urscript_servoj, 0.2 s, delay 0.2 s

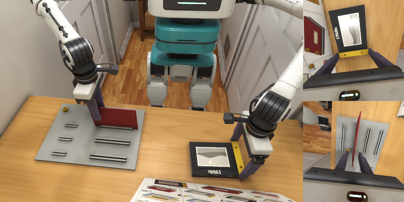R joints 108 56 -115 100 98 -78 -47, 467 -310 102, 0 0 -100, 100 -4 0, 40. L joints 101 21 -127 68 -66 65 131, 570 179 37, 0 0 -100, -100 -4 0, 119. Torso joints 373. Base. Camera 902 -75 686, -65 -7 -76, -8 100 -2
servoj([1.8811, 0.9824, -2.0046, 1.7490, 1.7087, -1.3685, -0.8196]) # right
rq_move(175) # right
servoj([1.7709, 0.3637, -2.2081, 1.1912, -1.1559, 1.1343, 2.2880]) # left
rq_move(17) # left
set_torso([0.373])
set_base([0.000, 0.000, 0.0000])

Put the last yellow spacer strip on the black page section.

servoj([1.7674, 0.3611, -2.2058, 1.1804, -1.1531, 1.1376, 2.2810]) # left
rq_move(34) # left
set_base([0.000, 0.000, 0.0001])
